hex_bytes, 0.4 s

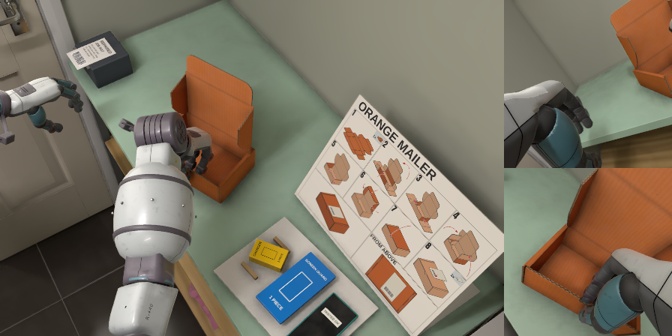R -151 1079 767, -10 99 -12, 58 16 80, 0, tips 22 47 153, 29 66 154, 6 66 154. L -458 1032 903, 22 94 26, -60 34 -73, 45, tips 21 -25 153, 30 -90 154, 6 -91 155. Base. Camera 1932, 0 81 58, 100 0 0

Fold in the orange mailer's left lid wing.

8088058097F680080AFEB8008008008008008008008008007E580B8067FE7F17FE9F3800800800800800800800800800800800800
